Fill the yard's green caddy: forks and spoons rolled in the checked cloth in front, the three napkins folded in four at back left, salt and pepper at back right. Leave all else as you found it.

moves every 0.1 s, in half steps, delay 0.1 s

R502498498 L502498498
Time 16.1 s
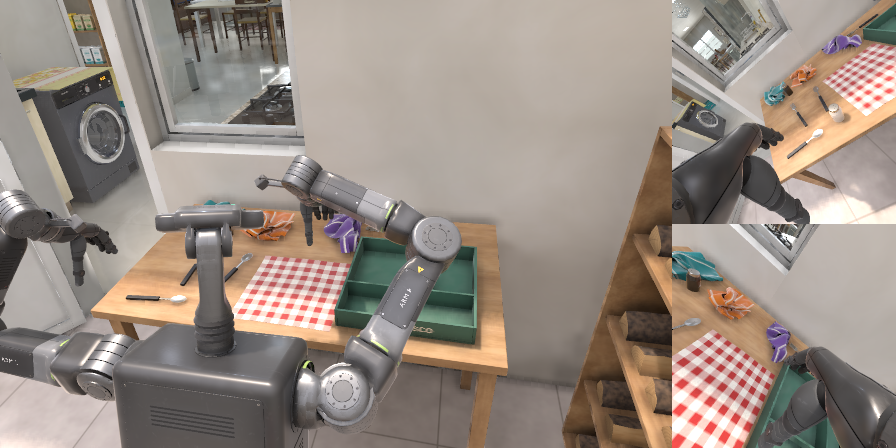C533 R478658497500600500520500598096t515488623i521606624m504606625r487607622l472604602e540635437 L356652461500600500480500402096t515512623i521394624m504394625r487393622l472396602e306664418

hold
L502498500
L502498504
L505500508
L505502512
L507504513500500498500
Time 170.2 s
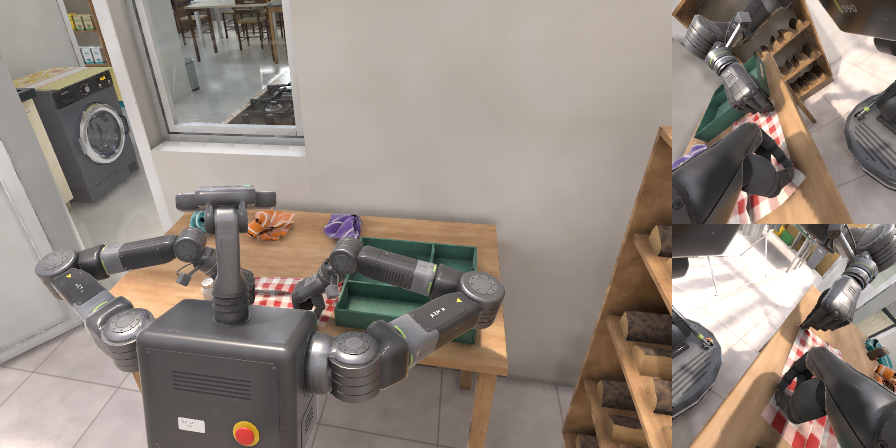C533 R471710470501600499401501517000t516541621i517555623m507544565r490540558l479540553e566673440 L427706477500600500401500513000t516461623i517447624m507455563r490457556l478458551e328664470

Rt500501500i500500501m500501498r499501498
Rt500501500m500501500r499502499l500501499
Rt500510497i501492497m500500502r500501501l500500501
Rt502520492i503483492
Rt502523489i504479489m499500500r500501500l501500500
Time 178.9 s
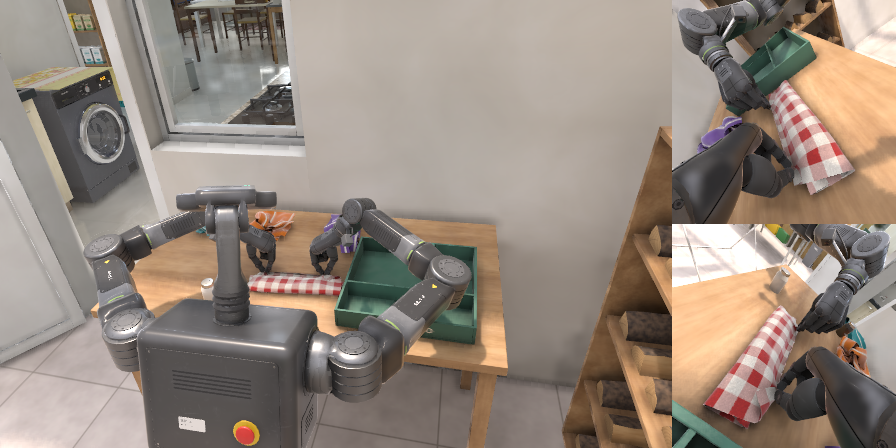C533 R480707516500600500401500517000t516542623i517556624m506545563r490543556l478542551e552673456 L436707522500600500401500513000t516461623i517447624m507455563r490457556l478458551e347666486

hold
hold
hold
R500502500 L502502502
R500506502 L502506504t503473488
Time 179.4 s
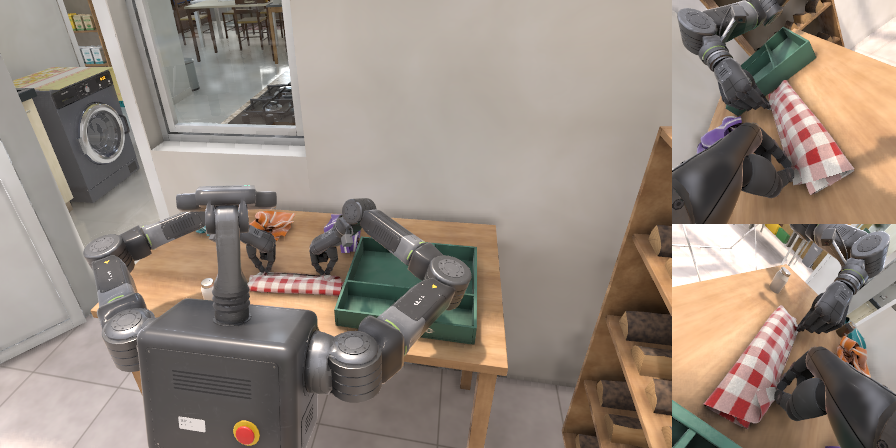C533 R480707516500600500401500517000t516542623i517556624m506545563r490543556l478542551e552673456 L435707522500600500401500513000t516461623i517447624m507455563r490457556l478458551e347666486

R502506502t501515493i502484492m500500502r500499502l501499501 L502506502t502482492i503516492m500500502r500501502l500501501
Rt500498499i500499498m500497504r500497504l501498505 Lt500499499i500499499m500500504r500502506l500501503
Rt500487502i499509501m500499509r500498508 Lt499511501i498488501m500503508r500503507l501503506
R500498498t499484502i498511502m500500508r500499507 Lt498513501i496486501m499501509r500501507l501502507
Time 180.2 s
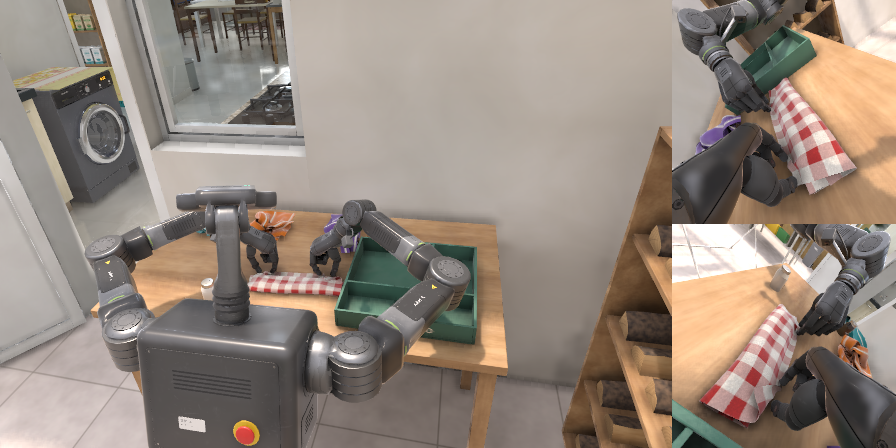C533 R480709516500600500401500517013t515526625i515567626m507543573r490540565l478540558e552674456 L436709523500600500401500513013t515473624i515433625m506456574r490460566l479461559e348667487

hold
Lt500499500
Rl501499501 Lt500494499i500504499m500500499r500500499
Lt501489498i501509498m500500497r500500497l501499498
Lt501488497i502511497
Li501507498m500500497r500500497l501499497
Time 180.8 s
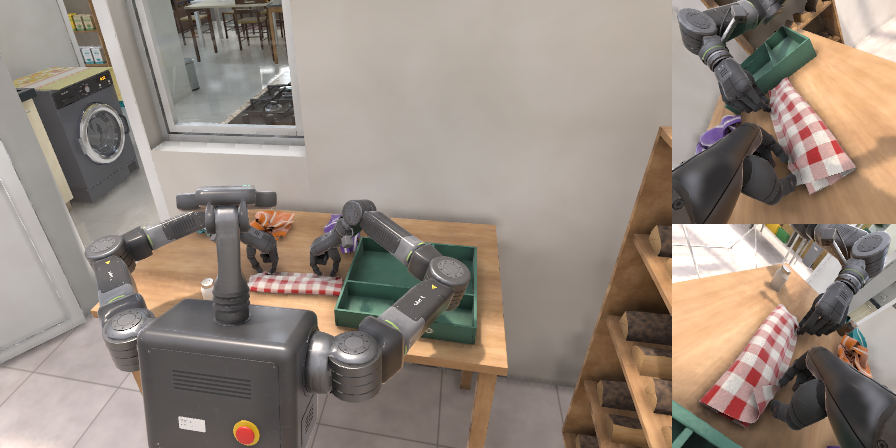C533 R480709516500600500401500517013t515527624i515567626m507543574r490540566l479539560e552674456 L436709523500600500401500513006t515468623i516437624m506457573r490460565l479461559e348667487

Lt500499500i500501500m500500497r500500497
Lt499503502i499497502m500500497r500500497l500500498
Lt499505502i499496502m500500497r500500497l500500498
Lm500499498r500499498
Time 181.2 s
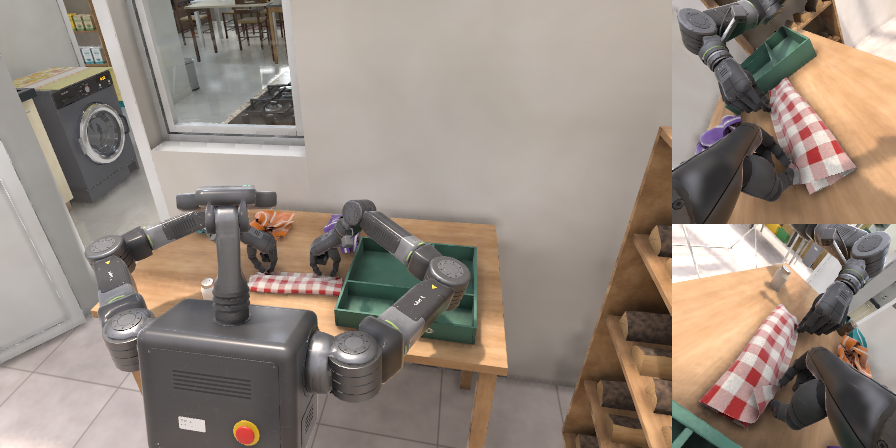C533 R480709516500600500401500517013t515527624i515567626m507543574r490540566l479539560e552674456 L436709523500600500401500513000t515464623i516441624m506456568r490460561l479460555e348667487

Lt500501501m500499500r500499500
R500496500t500495500i500505499 L500490502t500502501i500498501m500500501l500500501
R500492502t500489500i500510499 L499478510t500509501i499491501m500500502r500500502l500500502
R500490504t500484500i500515500 L498462518t500517501i499484501m500499503r500501504l500501504
R502488504t500482500i500517500 L492450521t500518500i499483500m500499504r500501505l500501504e513476507
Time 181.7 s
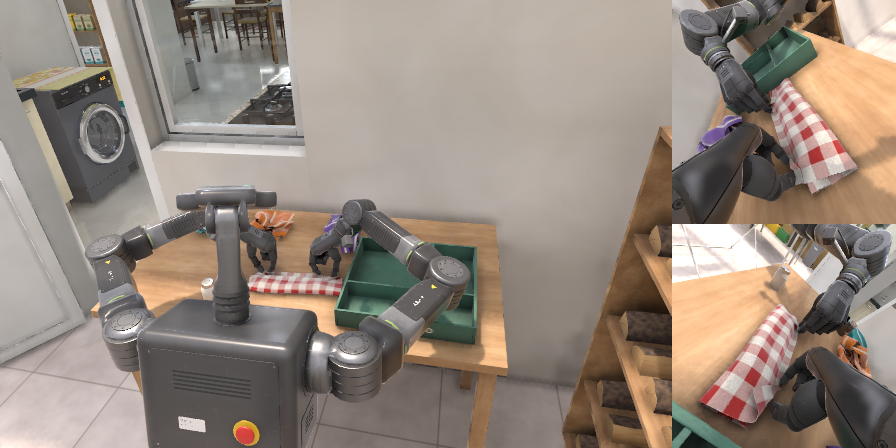C533 R480708517500600500401500517023t515520624i515573625m507544574r490540566l479539560e551674456 L435706524500600500401500513010t515470624i516435625m506456569r490459561l479460556e349666487

R502486504t500482500i500518500 L484440521500496500500m500500502e504470502
R502484504t500483500i500518500e495488506 L476432520500488500500m500501504
R500482504t501485500i501514500 L465426519500478500500i500499500
R498480504t500487498i500511498 L457424518500470500500
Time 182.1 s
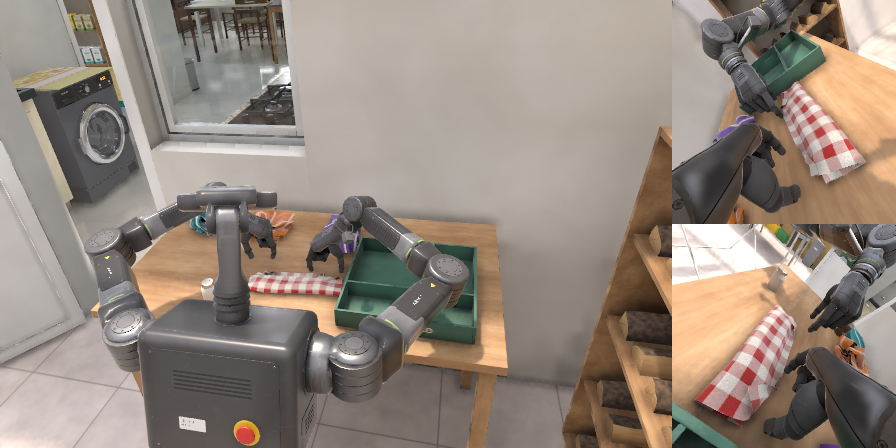C533 R481706518500600500401500517053t515501625i515594626m506544574r490540566l479539560e551673457 L433697528500600500400500510031t515485624i515421625m506456572r491460566l479461559e349661487

R498478502i500506498 L445426519500464500500
R496476502t500496499i500503499 L438430521500460500500
R496476500500508502500 L432436522500460500500
R496476498500520502500 L427442520500462502500
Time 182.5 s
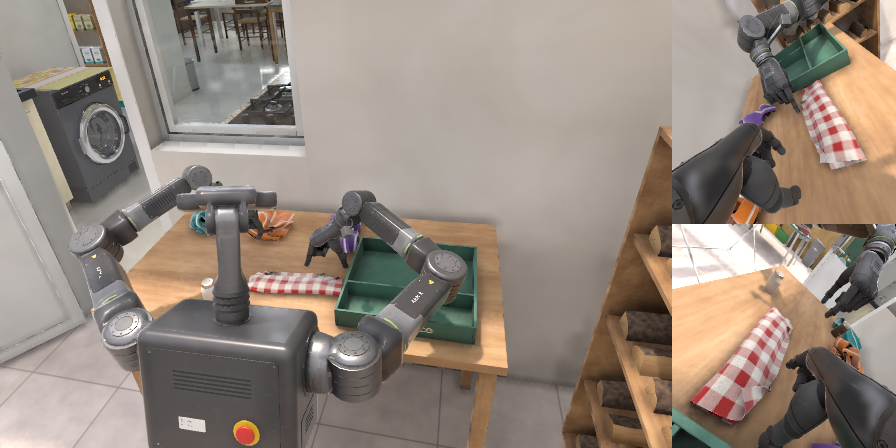C533 R480702519500600500401500517071t515488623i515603625m506544574r490540566l479539560e550670458 L421682532501600500401500484032t515486624i515421625m506456574r491460566l479461559e341655481

R496474498500532500500 L425452520500462502500e470480472
R494472499500536500500 L427460518500464502500e469482470
R494474497500538500500 L429470518500468500500
R492474495500538500500 L435476518500472500500
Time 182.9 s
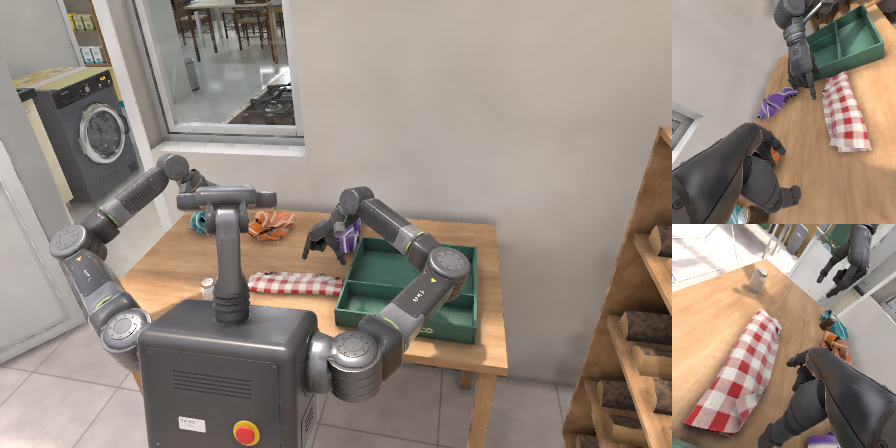C533 R479698519500600500406500534072t515488623i515605624m506544574r490540566l479539560e552668457 L409674536500600500407500463032t515486624i515421625m506456574r491460566l479461559e336652476

R490474495500538500500e507470491 L443482515500474500500
R489472493500538500500 L453486512500478502500
R489472493502540500500 L468490507502486502500
R489474491502540500500 L484494501
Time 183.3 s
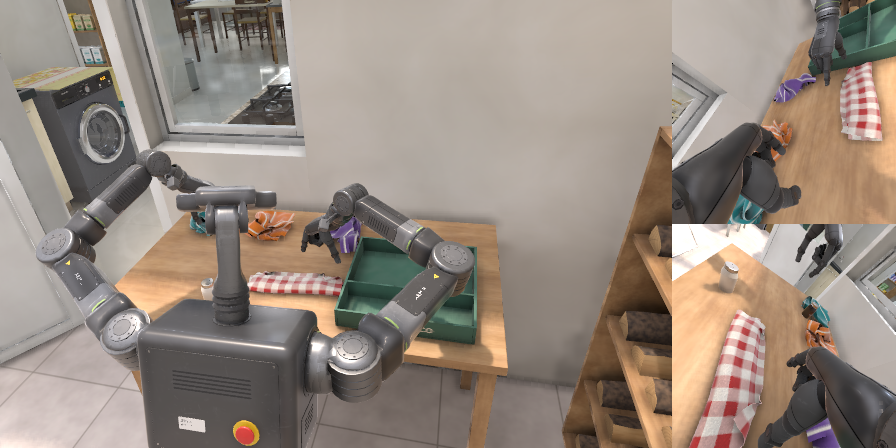C533 R477693518500600500419500559072t515488623i515605624m506544574r490540566l479539560e554661454 L396670540500600499416500446032t515486624i515421625m506456574r491460566l479461559e331652472

R487476491500540500500 L498496498500498500500
R485478491500540500500
R483478489500540500500 L502498498500500500500
R483478489500540500500 L502498498
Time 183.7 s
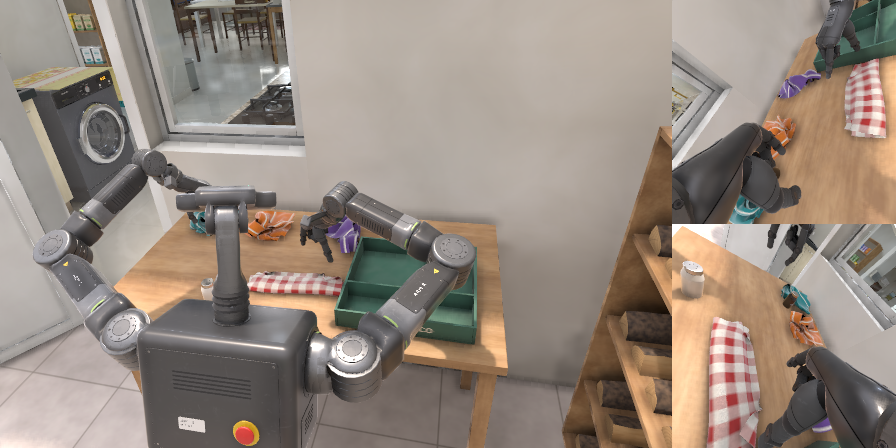C533 R474689517500600500438500578072t515488623i515605624m506544574r490540566l479539560e552655455 L395670540500600499417500445032t515486624i515421625m506456574r491460566l479461559e331652471

R483480487500538500500
R481482490500538500500e479468510
R481486490500536500500e477466510
R481486490500536500500e475470512
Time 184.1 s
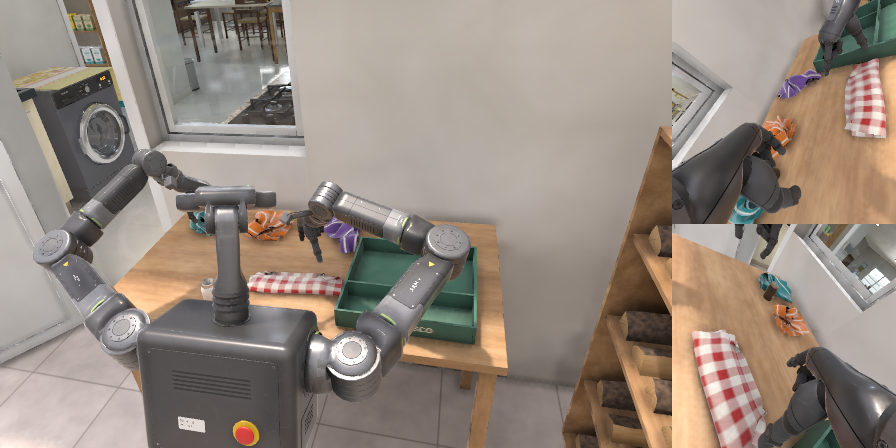C533 R471686515500600500457500590072t515488623i515605624m506544574r490540566l479539560e550651456 L395670540500600500416500445032t515486624i515421625m506456574r491460566l479461559e331652471

R481488488500534500500
R481488490500534500500
R483490489500532500500
R483494489500530500500
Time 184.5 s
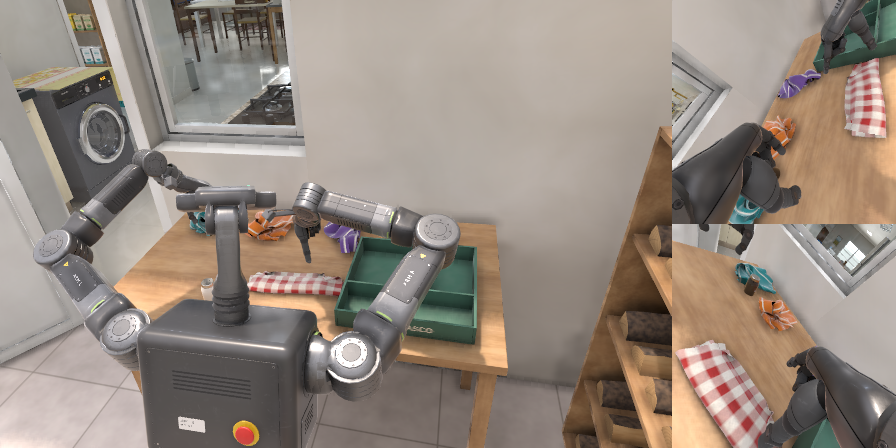C533 R466683514500600500481500598072t515488623i515605624m506544574r490540566l479539560e543645459 L395670540500600500416500445032t515486624i515421625m506456574r491460566l479461559e331652472

R483494489500528500500
R485496491500524500500
R485496491500522500500
R489496491500522500500
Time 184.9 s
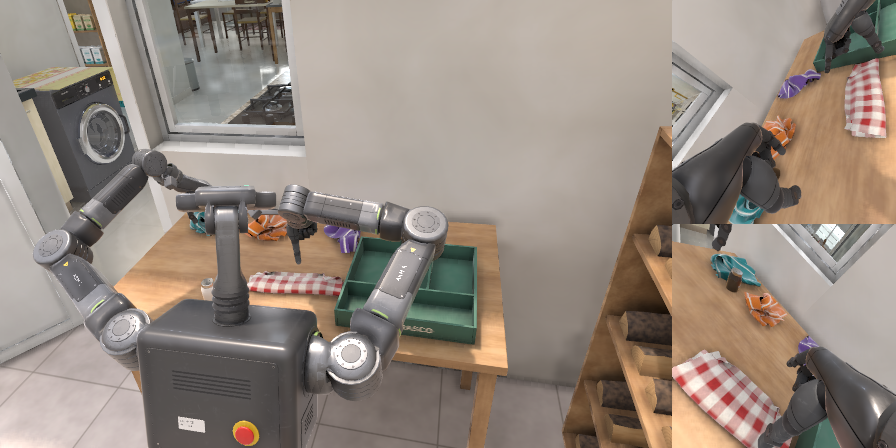C533 R463683512500600500498500600072t515488623i515605624m506544574r490540566l479539560e539643461 L395670540500600500416500445032t515486624i515421625m506456574r491460566l479461559e331652472

R489496493502520500500
R492496495502516500500
R494498495500510500500
hold
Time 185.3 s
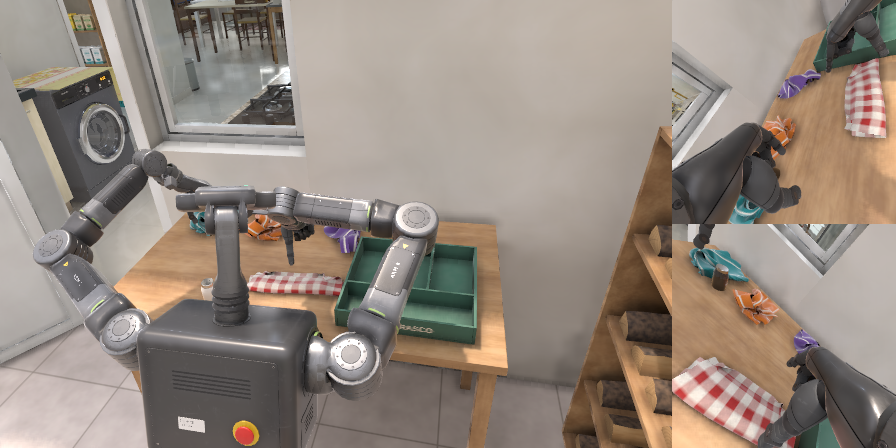C533 R461682511500600501512499599072t515488623i515605624m506544574r490540566l479539560e534640463 L395670540500600500416500445032t515486624i515421625m506456574r491460566l479461559e331652472

hold
hold
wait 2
Ri501500500m500500504r500500501
Ri503501500m499503520r500498512l500499504
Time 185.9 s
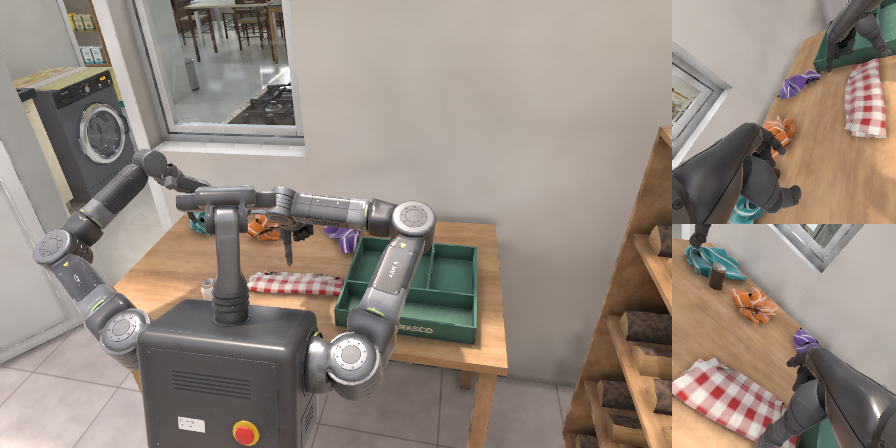C533 R461682511500600500513500599072t515488623i515605624m506543575r490540566l479539560e534640463 L395670540500600500416500445032t515486624i515421625m506456574r491460566l479461559e331652472

Ri505501500m498523541r498512540l500501525
Ri505502500m498555544r496545553l497523546
Rm499552529r496565540l491557540
Rm500538509r500548516l493559518
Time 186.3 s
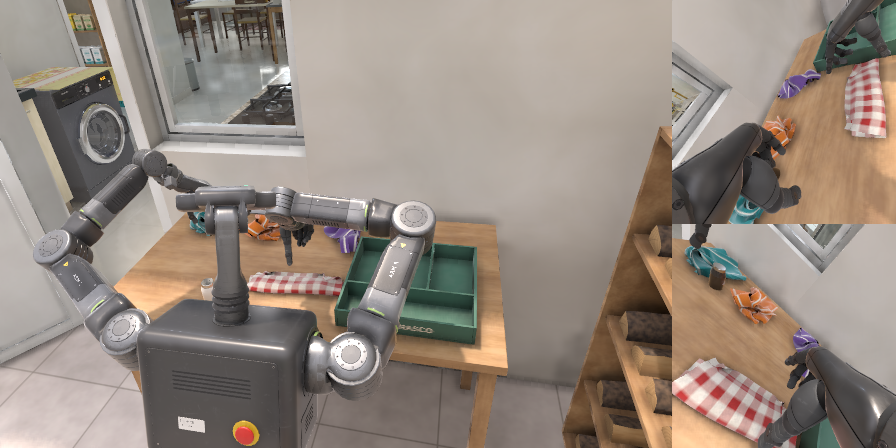C533 R461682511500600500513500599095t515488623i521606624m504589625r487578622l476561607e534640463 L395670540500600500416500445032t515486624i515421625m506456574r491460566l479461559e331652472

Rm500517500r501525501l495542496
Rr501511498l501515495
R500498498t500502501i500499501m500502500r500505499l501504498
R496506494l501501500
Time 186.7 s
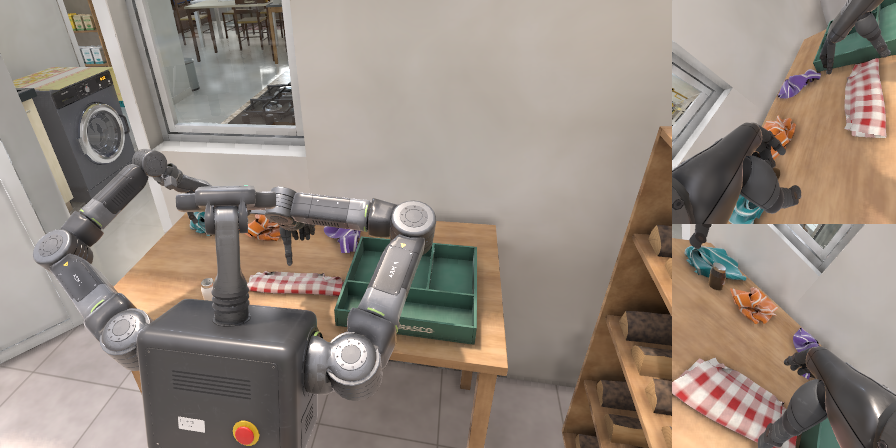C533 R461682511500600500513500599096t515488623i521605625m504605625r488605622l472601604e534640463 L395670540500600500416500445032t515486624i515421625m506456574r491460566l479461559e331652472

R489518491500502500500m500499500l500502499
R483532489e487506509
R481540490
R481546490
